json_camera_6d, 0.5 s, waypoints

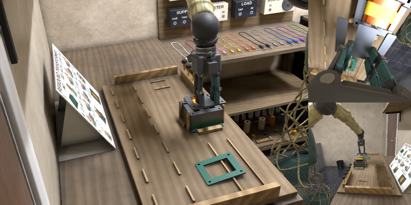R 174 -14 1116, 8 93 35, 95 -18 24, 39. Camera 728, -5 -86 -51
{"arm": {"position": [0.174, -0.014, 1.116], "rotation": [-0.286, -0.310, 0.907, 0.955, -0.175, 0.241], "gripper": 0.039}}

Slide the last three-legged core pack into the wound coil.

{"arm": {"position": [0.203, 0.044, 1.121], "rotation": [-0.266, -0.308, 0.914, 0.959, -0.183, 0.217], "gripper": 0.029}}
